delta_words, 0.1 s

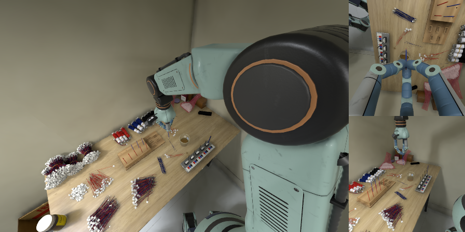R -36 502 361, 5 100 -1, -29 2 96, 0, tips 0 -9 147, 5 3 146, -6 3 146. Base. Camera 796, 0 76 66, 100 0 0

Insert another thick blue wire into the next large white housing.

R right 64 away 5 tipnear 1 ccw 13t500506497i493496497m507496496 B500500500
